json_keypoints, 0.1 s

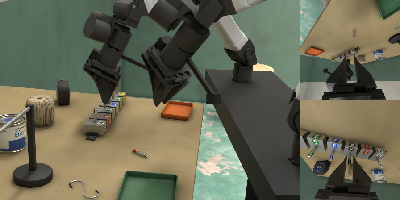R 493 -50 63, 42 0 -91, 2 100 1, 18. L 356 177 140, 44 -45 -78, 71 70 0, 24. Camera 419 1121 461, -4 -95 -32, -100 2 4
{"right": {"points": [443.3, -49.8, 171.7, 492.9, -69.0, 62.4, 493.5, -31.1, 62.6]}, "left": {"points": [303.1, 230.3, 233.3, 371.4, 192.2, 139.7, 340.2, 161.6, 139.6]}}

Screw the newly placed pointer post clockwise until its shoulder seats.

{"right": {"points": [450.6, -70.3, 173.3, 500.5, -70.8, 62.5, 486.6, -35.9, 62.5]}, "left": {"points": [303.3, 230.0, 233.4, 371.6, 191.9, 139.8, 340.4, 161.3, 139.7]}}
